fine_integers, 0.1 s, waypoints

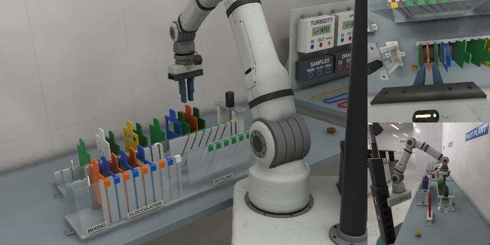R 330 -445 996, 0 1 -100, 76 65 1, 17. Base. Camera 138 931 1422, 14 -93 -35, -99 -13 -7
33001,-44498,99647,-13099,-28506,-126,1702,0,0,0

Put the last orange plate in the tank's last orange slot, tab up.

33023,-44416,98257,-13142,-28577,79,1702,70,2,-8
